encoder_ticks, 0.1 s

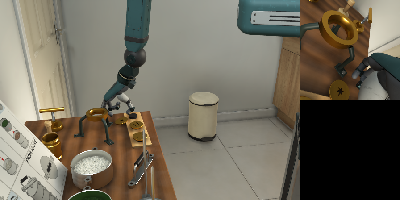R joints -4 78 95 -18 -10, 550 41 880, -18 -12 -98, 96 20 -20, 34, tips 15 13 111, 15 80 111, 6 44 74. Torso joints 935. Base. Camera 61 868 1371, 37 -83 -41, -92 -39 -3
2006,2932,3126,1843,1933,34,15,13,111,15,80,111,6,44,74,935,0,0,2048

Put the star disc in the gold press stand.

2005,2934,3126,1838,1937,34,15,13,111,15,81,112,6,44,74,935,0,0,2048
